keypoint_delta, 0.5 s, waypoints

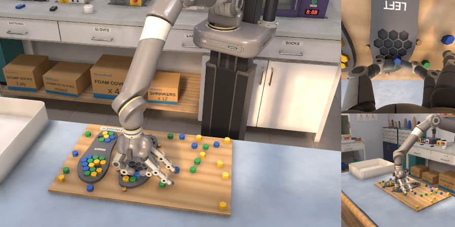R -101 819 843, 4 100 0, 99 -4 -15, 13, tips 0 -21 158, 30 115 164, 0 15 160, -30 115 165. Base. Camera 862, 1 56 83, 100 -1 0

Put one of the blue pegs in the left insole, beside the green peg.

R500499500496499500504499499t500497500m500503500r500501499 B500500500
